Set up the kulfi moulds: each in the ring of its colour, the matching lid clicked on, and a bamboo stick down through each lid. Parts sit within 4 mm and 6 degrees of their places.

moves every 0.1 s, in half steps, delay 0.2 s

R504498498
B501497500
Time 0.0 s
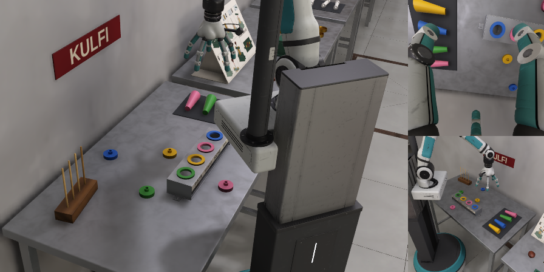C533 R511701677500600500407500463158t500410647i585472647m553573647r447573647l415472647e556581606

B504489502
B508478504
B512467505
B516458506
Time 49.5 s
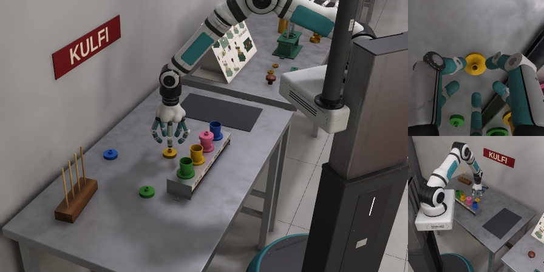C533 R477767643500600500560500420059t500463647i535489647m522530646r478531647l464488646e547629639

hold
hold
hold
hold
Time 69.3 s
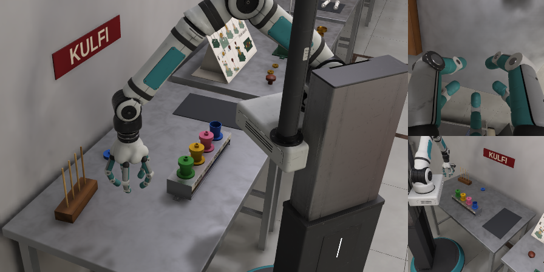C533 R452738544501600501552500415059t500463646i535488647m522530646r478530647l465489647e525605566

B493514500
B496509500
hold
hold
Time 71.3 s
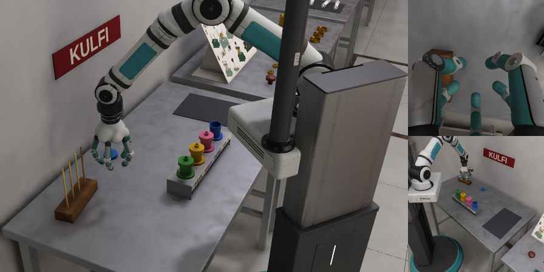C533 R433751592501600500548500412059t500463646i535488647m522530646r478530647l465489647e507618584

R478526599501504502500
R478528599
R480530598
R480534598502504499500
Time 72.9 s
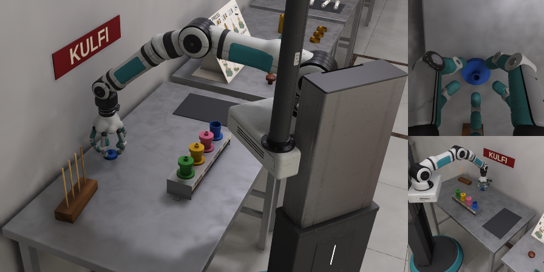C533 R422777637500600500543500410056t500464646i533489647m521529646r479529647l467489647e500654608

Rt500504500i496501500m498497500r503497500
Ri500500499m499499501r501500500l501500500
Rt500510496i484505493m491487494r510486493l516505493
R504494500t500520490i470510483m482475484r519474483l530510483
R514472502500502500500t500523487i465512479m479471479r522470478l534511478
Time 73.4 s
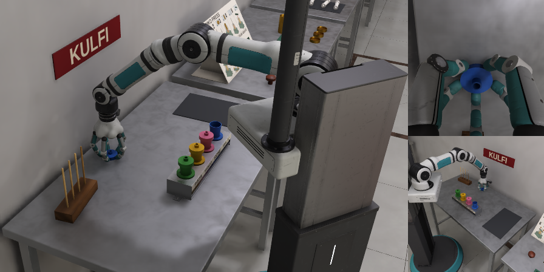C533 R422780637500600500543500410049t500469646i531490647m520527647r481527647l470490647e500656608

R528448505500506500500t500521489i468512480m480473481r520472480l532511480
R556436508500510500500i468512481m480474482r520473481l531511481
R584440511500512500500i468512480m479473481r521472480l532512480
R598444514500514500500t500521489i467512480m479473480r521472479
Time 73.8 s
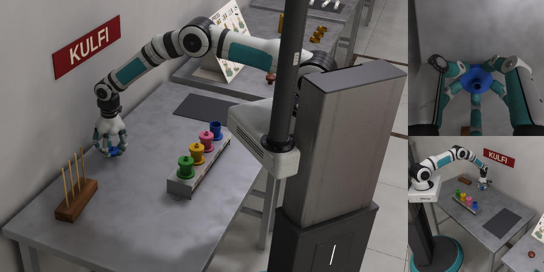C533 R426773637500600500540500409045t500471645i529490646m519525646r481525646l472490646e502644609

R600448515500514500500
R601452517500514500500
R601456517499514498500
R601456517499514498500
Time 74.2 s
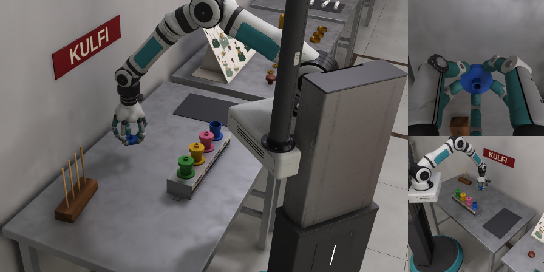C533 R444763640499600500532501405045t500471645i529490646m519525646r481525646l472490646e509627610

R600458515499514498500
R602458514499514498500
R605460515499512498500
R606462517500512500500
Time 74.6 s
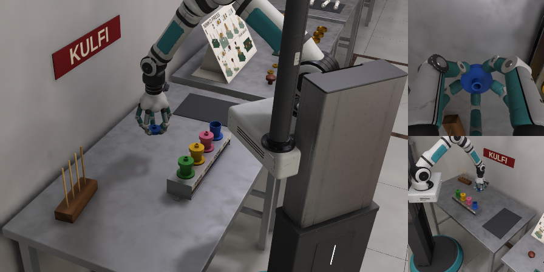C533 R465754644499600500522500402045t500471645i529490646m519525646r481525646l472490646e521611612

R604464518500514500500
R603466516501514497500
R605468515501514497500
R608472516500514500500
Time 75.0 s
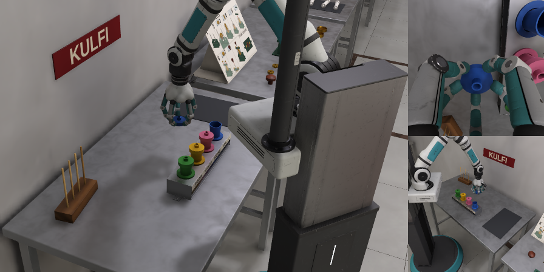C533 R487746648499600500512500401045t500471645i529490646m519525646r481525646l472490646e534599613

R606476517500514500500i468513480r522472479l531513480
R590490515499512498500
R568504511499510498500
R539508505
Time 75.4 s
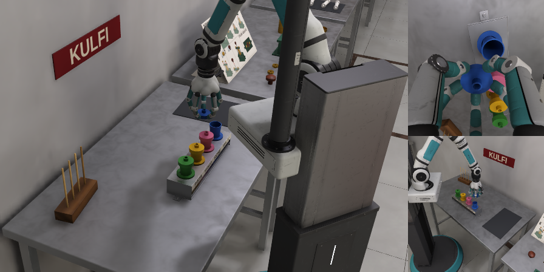C533 R512740652499600500501500400045t500471645i529490646m519525646r481525646l472491646e550590613

hold
hold
hold
R502522505492500506500
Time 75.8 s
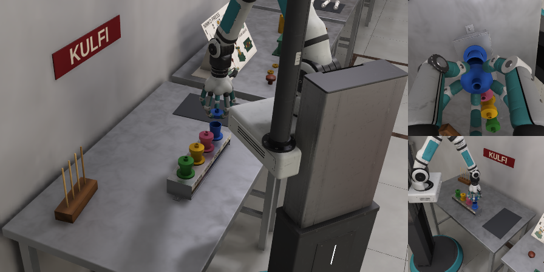C533 R518741653500600500497500400045t500471645i529490646m519525646r481525646l472491646e551590614

R501546508484500514500
R503550507487500510500
R503534503
R500518496502500499500m478473479
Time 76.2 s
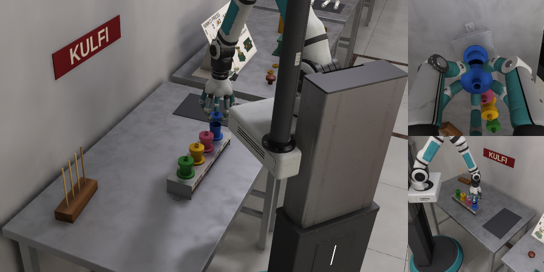C533 R518748654494600493498492400045t500471645i529490646m519525646r481525646l472491646e549596622

R499508492504500498500
R499506494508500494500
R501508497512500493500
R502506499510500493500r523472478l531513480
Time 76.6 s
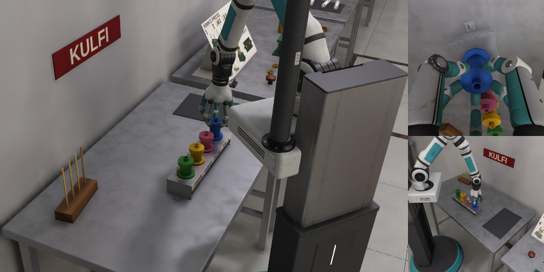C533 R518752653495600494498493400045t500471645i529490646m519525646r481525646l472491646e547597622

R502502499507500495500
hold
hold
hold
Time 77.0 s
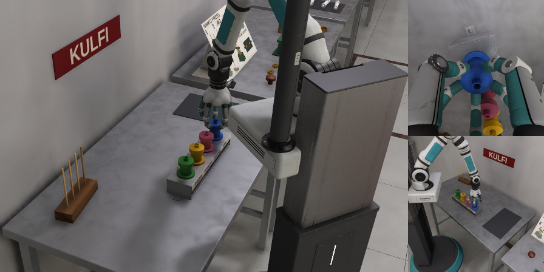C533 R517753653500600500497500400045t500471645i529490646m519525646r481525646l472491646e545598621

R504508498
R504518498
R502522499
R502526499i467514479m477473479r524471477l532513479
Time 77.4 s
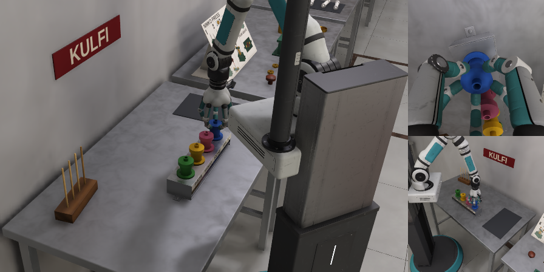C533 R518754653500600500497500400045t500471645i529491646m519525645r481525646l472491646e544598622

R504526498t500523487i465511477m478471479r522469477l535511477
R504522498t500524486i463512475m477469477r523468475l537511475
R504506498t500525485i462512474m476468476r524467473l538512474
R504486498
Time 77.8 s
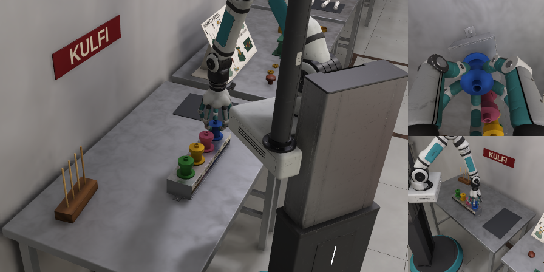C533 R518755654500600500497500400045t500472644i528491645m519525645r481525646l472491645e544599623

R502464499t500526485
R502448499
R503460497
hold
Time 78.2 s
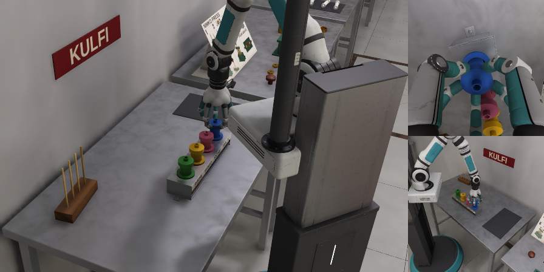C533 R517752654500600500497500400045t500471644i528491645m519525645r481525646l472491645e546597620

hold
hold
hold
R504522498
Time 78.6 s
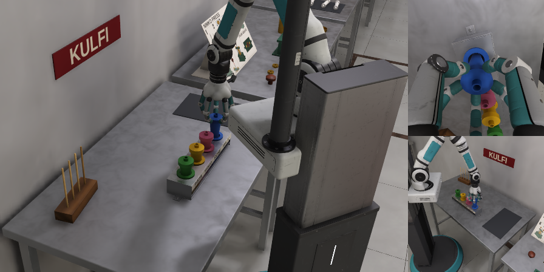C533 R517747653500600500497500400045t500471644i528491645m519525645r481525646l472491645e548594618

R502544499t500520490i469510482m481475483r520473482l530510482
R502540499t500507497i488504496m493491496r507490496l511504496
R502518499t500499500i499500500m500500501r500499500l501500500
R504504498i500500499m500501500r500500499l500500499
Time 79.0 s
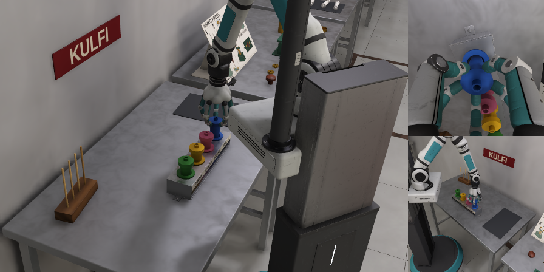C533 R517752653500600500497500400045t500471645i529491645m519525645r481525646l472491645e545597620

Ri500500499r500500499l500500499
Rt500500499i500500499m500500499r500500499l500500499
Rt500498500i502500500m501501500r499501500l499500500
R502496499t500498500m501501500l499500500
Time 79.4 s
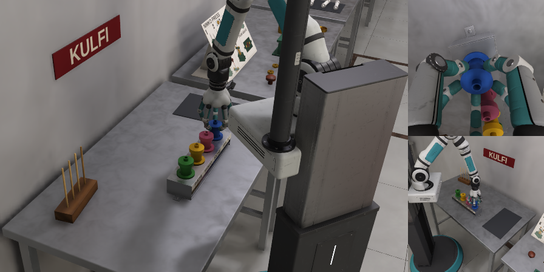C533 R517754653500600500497500400051t500469645i531490646m521527645r480527646l470490646e544598622

R502478499i501500500m501501500r499501500l499500500
R504460498
R504450498t500499500i502499500r499502500l497499500
R504452498t500497501
R502470499i503499501m500501501l497499501
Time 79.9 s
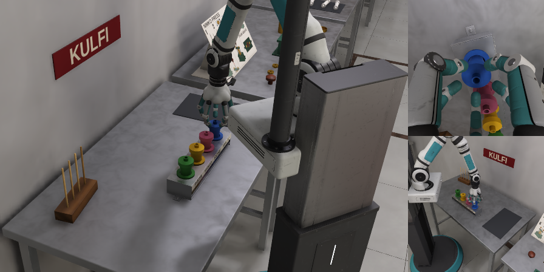C533 R518749653500600500497500400054t500467645i532490646m522528645r479528646l469490646e546596619

Rt500497501l498499501
Rt500498501m500501501
Rl499500500
Rm500501500
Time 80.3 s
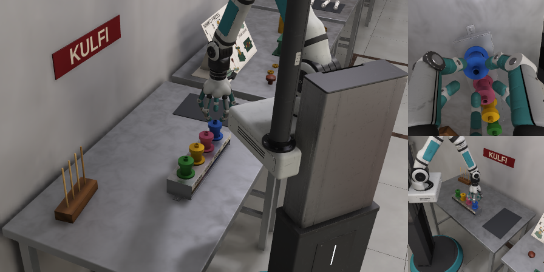C533 R517744653500600500497500400057t500464646i535489647m522529646r478530646l465489646e549592616

Rt500495502i507498502m503504502r497504502l493498502
Rt500481504i523493505m511516504r489516504l477493505
Rt500463503i549484499m522530503r478530503l452484499
Rt500456498i566478482m523532499r476533499l434478482
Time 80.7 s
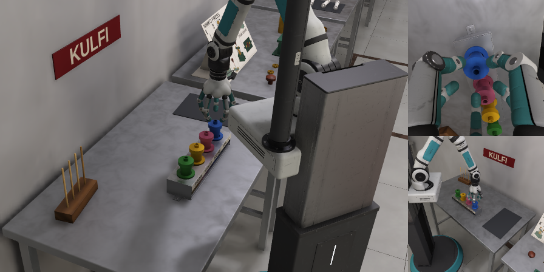C533 R517744653500600500497500400072t500455649i544486650m526535649r474535649l457486649e549592616

Rt500470497i551483479m520527496r480528496l448483480
Rt500483496
Rt500493498i512496491l488497491
Rm502503499l496499496
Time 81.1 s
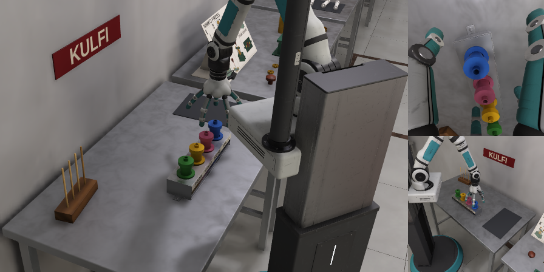C533 R517744653500600500497500400155t500414648i605466635m550568648r450569648l394465635e549592616

R502498499t500502500m500501500r500500499
R490494491502496499500t500510500m498497500r502497500
R474490481502492499500t500513500m495494500r504494500
R454486470500488500500t500511500m494492500r505492500
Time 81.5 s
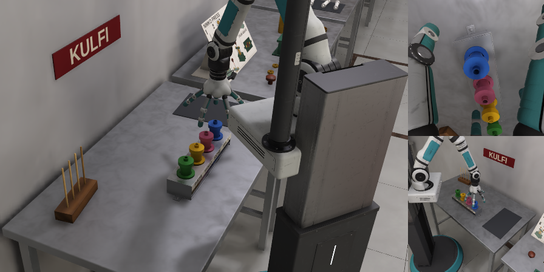C533 R517744653500600500498500400158t500411647i613463629m553573647r448572647l388464630e549592616

R441482460498482501500t500508500m494492499r506492500
R432482456500480500500t500505499m494492499r506492499
R431482454500480500500t500504499m494492499r506492499
R431482454499480503500t500504500m494492500r506492500
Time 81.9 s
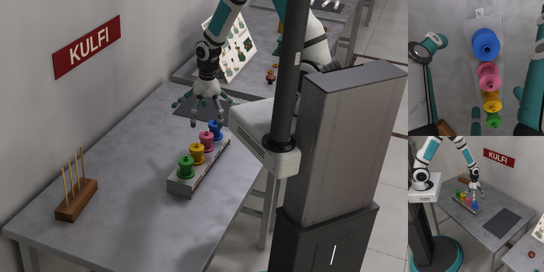C533 R504741645501600501510501401133t500426647i613463629m544561647r456561647l388464629e545591609

R431480454499480503500t500506500m494492500r506491500
R431480454500480500500t500507500m494491500r507491500
R431482454500480500500t500508500m493491500r507491500
R432482456498480501500t500508500m493491500r507491500
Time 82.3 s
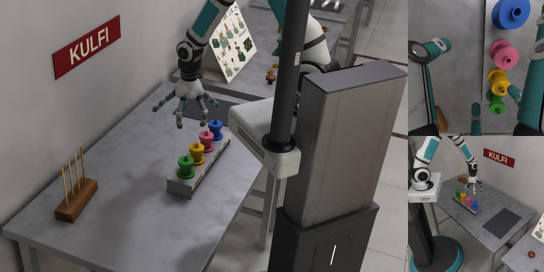C533 R489737635501600501525501403112t500433646i613463629m537551647r463550646l388464629e540591603

R432482456499482503500t500508500m493491500r507491500
R432482456499482503500t500507500m493490500r507490500
R431484454498480501500t500508500m493490500r507490500
R431484454500480500500t500509500m493490500r507490500
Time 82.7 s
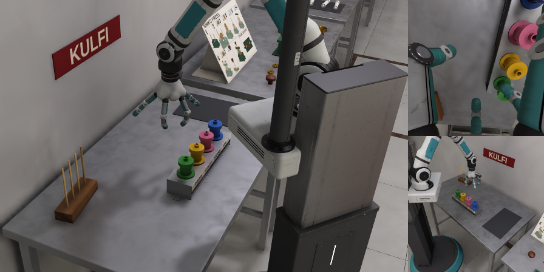C533 R476734627500600501537501407090t500442646i613463629m529541647r471541646l388464629e536592599

R431482454500480500500t500510500m493491500r507491500
R433482453498480501500t500510500m494491500r506491500
R431482454499480503500t500511500m494491500r507491500
R432484456501480502500t500511500m493490500r507490500
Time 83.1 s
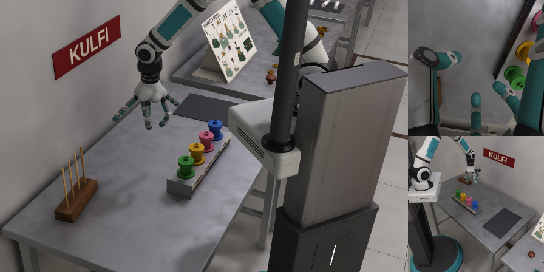C533 R458730616501600500552500415060t500455647i613463629m520528647r480528647l388464629e528596594

R431484454500480500500t500511500m493490500r507490500
R431486454498480501500t500511500m497495500r503495500
R431486454498480501500t500511500m497495499r503495499
R431486454501482502500t500511500m497497500r502497500
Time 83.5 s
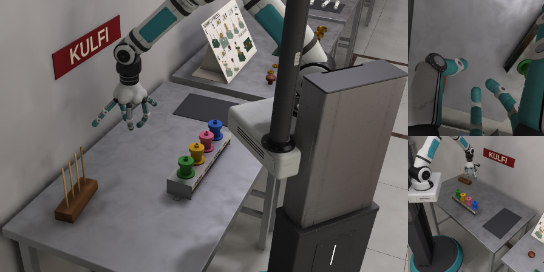C533 R443727606501600500564500423034t500469647i613463629m513518647r487518647l388464629e522601589

R431486454501482502500t500504499m498498499r501499499
R431488454498480501500t500503498i499501501m496495498r504495498l501500502
R431490454498480501500t500502500i500501500m499499500r501499500l499500500
R431492454501480502500t500503501i500500499
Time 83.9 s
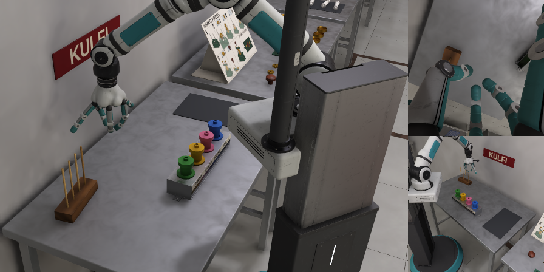C533 R428725596500600500575500433023t500478646i612463629m510514646r489515646l387463629e514608585

R431494454501480502500m501501501
R441502460499482503500t500502499i500499500m499498499r501498499l501500500
R457512471498486501500t500501500m501500500r500501500l500499500
R478510484i501500500
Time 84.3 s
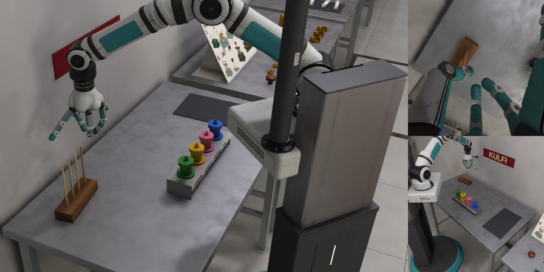C533 R413725586500600500583500445019t500481646i612463629m510514646r490514646l388464630e506619581

R494504492501498502500r499501501l499500500
Rm500501500
hold
hold
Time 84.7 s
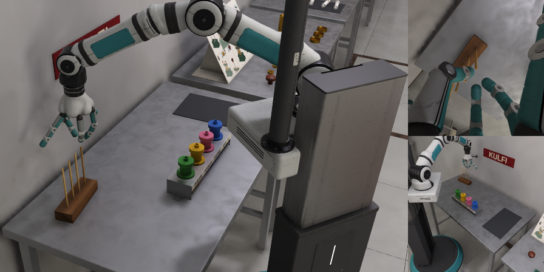C533 R410726584500600500585500448020t500482646i613463629m511514646r489515647l387463629e504623580

hold
R503518501
R503540501
R503562501
R503572501t500502500m499499500r502498500
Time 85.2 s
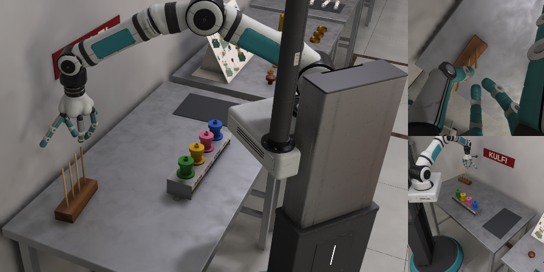C533 R410729584500600500585500448020t500482646i613463629m510514646r489514647l387464629e503625580

R504566500t500505500m497496500r503496500
R503548501r504495499
R502524499498500501500t500505500m497496500r504495499
R504508498t500505500m497496500r503495500
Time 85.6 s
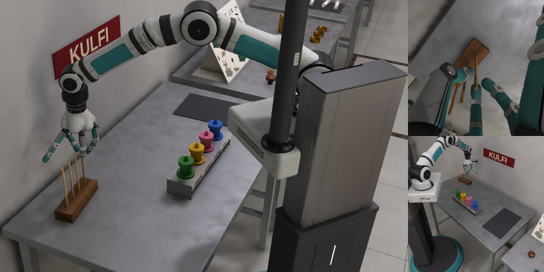C533 R410742585500600500585500448017t500484647i613463629m510513647r491513647l387464629e500631580

Rt500505500m497496500r503496500
Rt500505500m496496500r504495501
Rt500502500m496494502r505495502
Rt500503498i499500501m498497498r503497497l501500501
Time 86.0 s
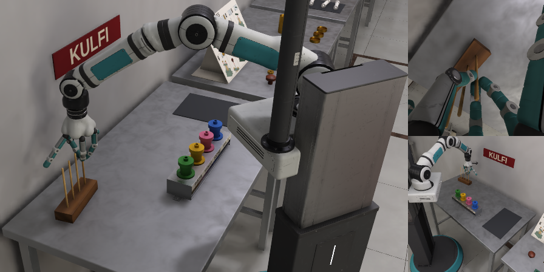C533 R410746585500600500585500448004t500490647i613463629m507509647r494507648l387464629e499633581

R504492498t500506496i496501504m496494494r504495494l505502505
R505466498i493502506l506502505
R512436501i493502506m497496495r502496496l506502505
R536422517500510500500t500505497i494502505m497495496l506502505
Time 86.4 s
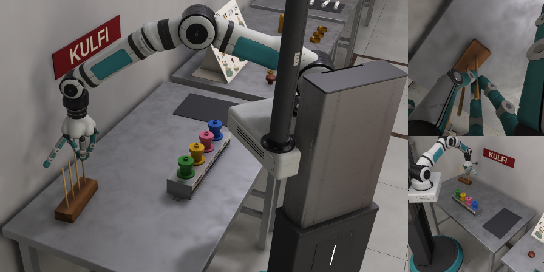C533 R410745585500600500585500448002t500491647i612463630m506507648r495506648l388464630e500633581

R561428534500522500500i494502505l506502505
R580440548500530500500i495502504l506502505
R590452554502532499500i497501502l503501502
R593460557501532497500
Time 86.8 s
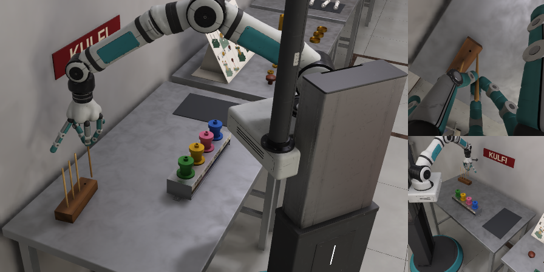C533 R416731588499600500581500441002t500491646i604466637m506508647r495506647l396466637e506619582

R596462558499532498500
R596464558500532500500i498501501l497499498
R596466558500532500500i497501502r503497497
R596468558501532497500i496501502
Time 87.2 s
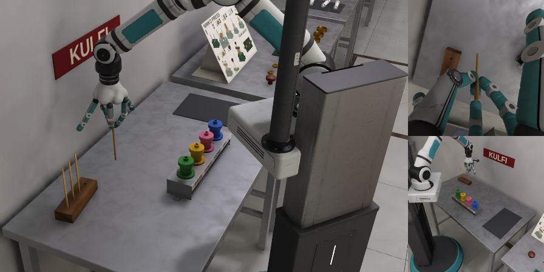C533 R438722602499600500562500422002t500491646i601467639m506508647r495506647l402469641e523599588

R596468558501532497500
R596470558502530499500i497501502m497494496r502496498
R598472558500530500500i497501502
R598472558499532498500
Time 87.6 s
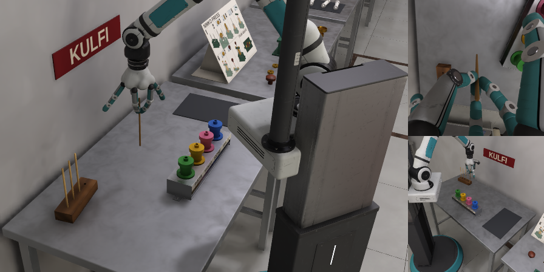C533 R458715615499600500542500409002t500491646i596468641m506508647r495506646l398467639e538589591

R596472558499532498500
R596474560501532497500
R598476559502532499500
R598478559502532499500
